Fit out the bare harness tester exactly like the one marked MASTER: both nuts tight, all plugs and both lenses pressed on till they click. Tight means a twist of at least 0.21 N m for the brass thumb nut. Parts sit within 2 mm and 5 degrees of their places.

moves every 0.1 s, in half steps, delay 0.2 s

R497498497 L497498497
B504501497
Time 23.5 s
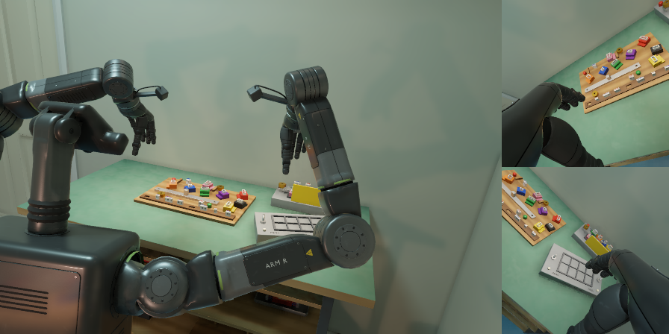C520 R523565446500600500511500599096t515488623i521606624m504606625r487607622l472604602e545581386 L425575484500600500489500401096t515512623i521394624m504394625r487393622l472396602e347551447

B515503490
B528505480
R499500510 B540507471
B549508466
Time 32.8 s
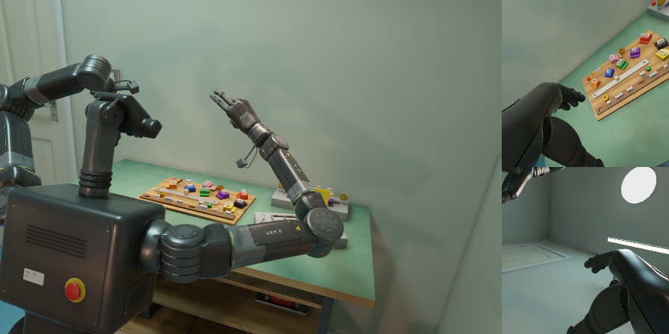C520 R477550527450494586451419466096t515488623i524605624m506606625r490540566l479539560e545603432 L408574498500600500471500404096t515512623i521394624m504394625r487393622l472396602e329555488

R416544619448520509500e425488597
R415554603446520502500e423486585
R415564584446518496500e425484573
R413570565448514492500e423482566
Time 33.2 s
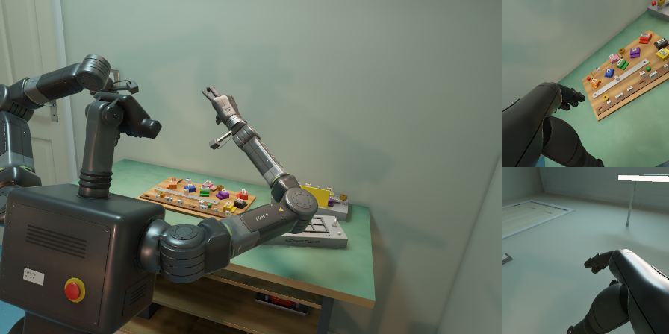C520 R464556555462519590461408503096t515488623i524605624m506606625r490540566l479539560e533600453 L408574498500600500471500404096t515512623i521394624m504394625r487393622l472396602e329555488

R411574547447510488500e422480559
R409576529448508484500e422480553
R411576511452504481500e425480545
R416574498452502479500e425480539
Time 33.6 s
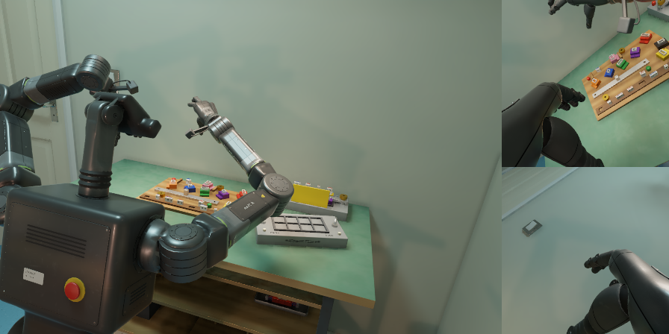C520 R448572570470553579461417541096t515488623i524605624m506606625r490540566l479539560e518597466 L408574498500600500471500404096t515512623i521394624m504394625r487393622l472396602e329555488

R423572490452502481500e428476530
R436574484449504482500e429472526
R453576483448508486500e434468519
R470568483451512489500e440468515
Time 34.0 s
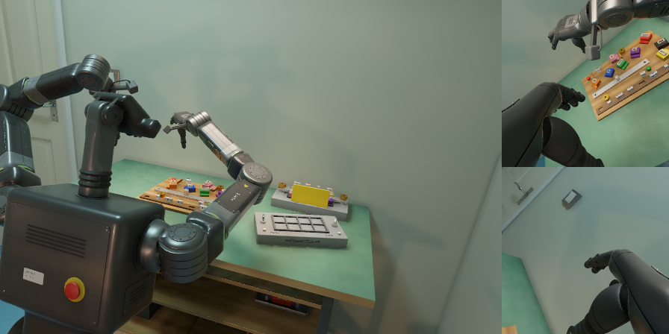C520 R431589570480580557453441566096t515488623i524605624m506606625r490540566l479539560e503593475 L408574498500600500471500404096t515512623i521394624m504394625r487393622l472396602e329555488

R481554481457516489500e446468508
R488542479461516490500e449472507
R493532478467514491500e453476507
R495526479471514492500e459478502
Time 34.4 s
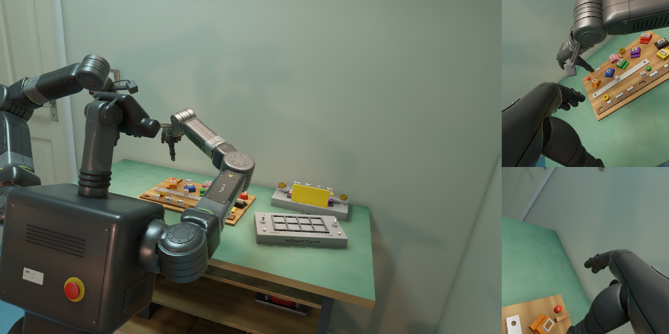C520 R424604566491596527455471585096t515488623i524605624m506606625r490540566l479539560e492586478 L408574498500600500471500404096t515512623i521394624m504394625r487393622l472396602e329555488

R496518482477512494500e466482501
R498510482482510496500e472482501
R499506485487508495500
R500504489491506497500
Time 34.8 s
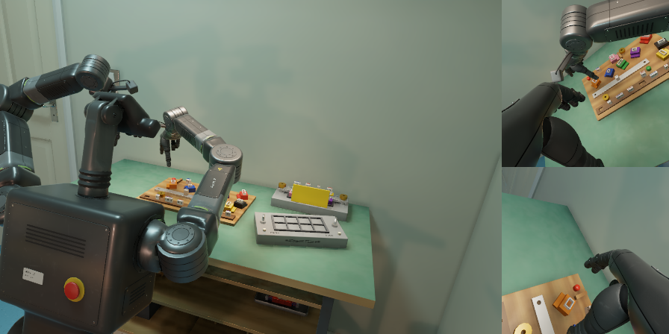C520 R422610562497600508463492592096t515488623i524605624m506606625r490540566l479539560e484582478 L408574498500600500471500404096t515512623i521394624m504394625r487393622l472396602e329555488

R499502491494504498500
hold
hold
hold
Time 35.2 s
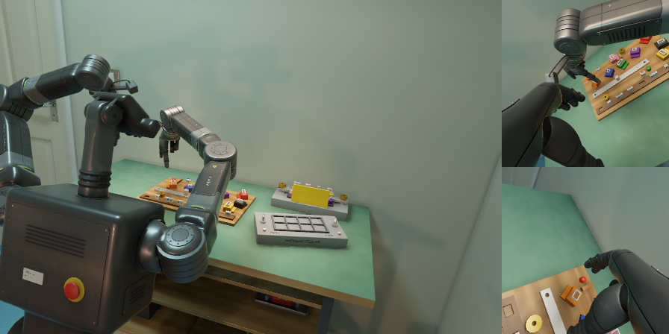C520 R422612560500600500467500594096t515488623i524605624m506606625r490540566l479539560e481580478 L408574498500600500471500404096t515512623i521394624m504394625r487393622l472396602e329555488

hold
hold
R503494497
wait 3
R506500508500502500500t500504501i500493501m500496500
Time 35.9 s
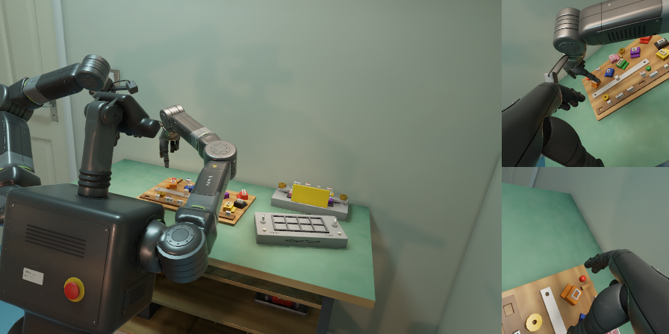C520 R422611560500600500467500594096t515488623i524605624m506606625r490540566l479539560e481580478 L408574498500600500471500404096t515512623i521394624m504394625r487393622l472396602e329555488

R510504520500504500500t500510501i500487501m500490500
R512512532500506500500t500511501i500486501m500488500
R512522538500508500500t500512500i500488500m500488500
R514536543500512500500t500512500i500489500m500488500
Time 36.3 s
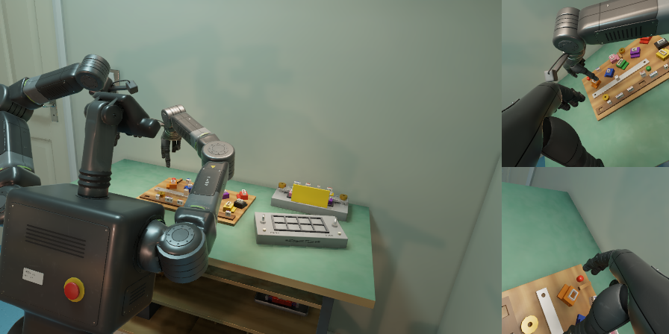C520 R423612562500600500469500595088t515494624i524595626m506600625r490540566l479539560e479580478 L408574498500600500471500404096t515512623i521394624m504394625r487393622l472396602e329555488

R513550541500512500500t500513500i500489500m500488500
R512560532503510499500t500514500i500489500m500488500
R509562522503510499500i500495500m500490500
R507558511502508501500t500503500i500496500m500495500
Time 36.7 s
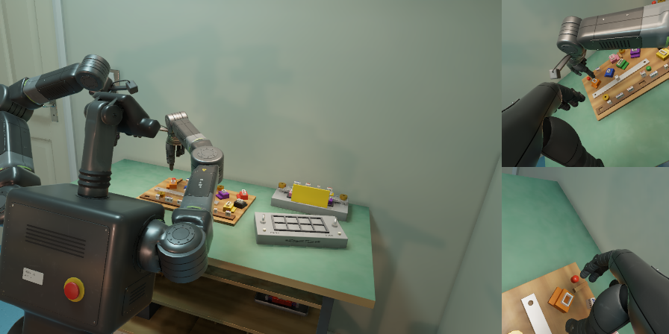C520 R426621571500600499475501597059t515509624i524582626m506585625r490540566l479539560e472585480 L408574498500600500471500404096t515512623i521394624m504394625r487393622l472396602e329555488

R503548503t500502500m500496500
R503538499500502500500t500507499i499494499m500496499r500501499l500500499e503516503
R501528498t500501500i500499500m501499500r500501500e498510499
R501514496t500501500i500501500
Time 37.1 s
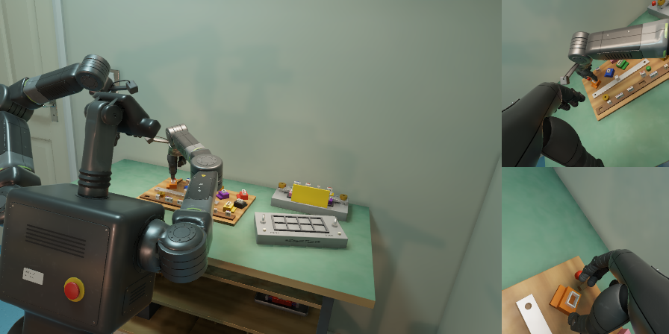C520 R427632574500600500480500598046t515516624i524576626m506577625r490540566l479539560e471592482 L408574498500600500471500404096t515512623i521394624m504394625r487393622l472396602e329555488

hold
R503498497t500499500
hold
hold
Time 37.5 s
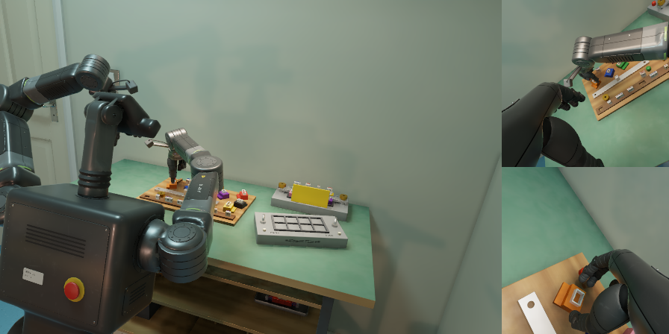C520 R427635574500600499480501598043t515518624i524576625m507577625r490541566l479539559e472593482 L408574498500600500471500404096t515512623i521394624m504394625r487393622l472396602e329555488

R501508498
R503520499502502501500
R503524499
R503518497t500503500i500497500m500497500
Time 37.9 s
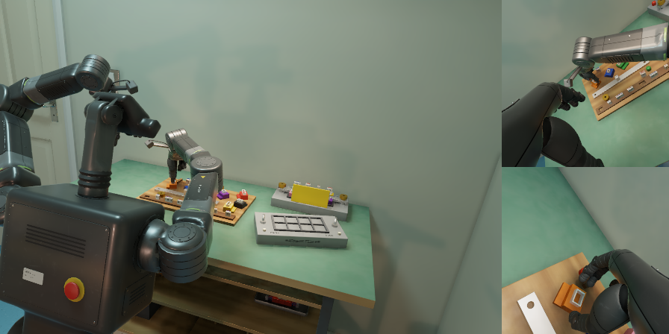C520 R427636574500600499480500598044t515517624i524576625m507577625r490541566l479539559e471593482 L408574498500600500471500404096t515512623i521394624m504394625r487393622l472396602e329555488

R501510496t500505500i500495500m500495500
R501506496i500495500
Rt500504500i500495500m500495500
Rt500499500i500499500m500499500
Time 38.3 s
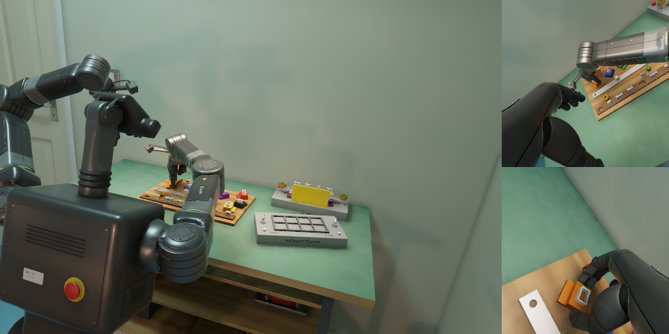C520 R427640574500600500481500598038t515520624i524573625m507573625r490541566l479539559e473596482 L408574498500600500471500404096t515512623i521394624m504394625r487393622l472396602e329555488

Rt501514497i499493498m499493498r500500499
Rt503530491i498486496m499487495r500500497l500500498
Rt504540484i498481494m499482492l501500497
R501482496t504538485r500500497
R503456497500504500500t504538485i498479494m499481493r500500497l501501497
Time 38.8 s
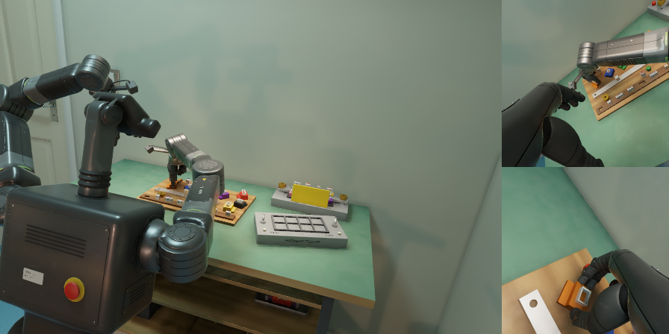C520 R427640574500600500481500598033t515522624i523570625m506571625r490541565l479539559e473596482 L408574498500600500471500404096t515512623i521394624m504394625r487393622l472396602e329555488

R522438485500518500500
R556440462500538500500t504536485i498480494r499500497l500500498
R592452444500550500500t503532489i498483496m500484495r499500497l500500498e599446478
R611466433500550500500t502528491i499485496m500486495l500500498e607446468
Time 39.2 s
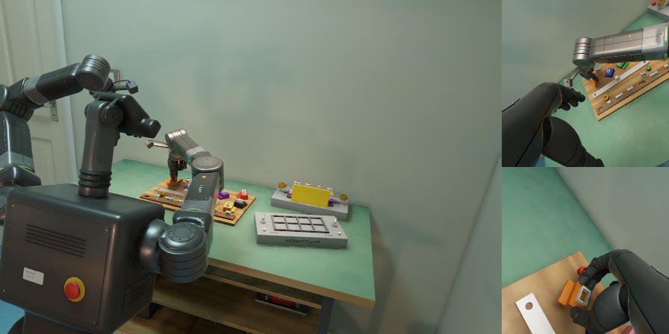C520 R428634573500600500485500599032t515524624i524570625m506570625r491541561l479540555e473592482 L408574498500600500471500404096t515512623i521394624m504394625r487393622l472396602e329555488

R618474429500546500500t502525493i499486497m500487496r500501497l500501498e608454460
R619478428498542499500t501522494i499488497m499489496e601464453
R619482428498540499500t501520495i498490498m499490497l500501499e594472451
R620482426498538499500t501518496i498491498m499491497r500501499l500501499e591480445
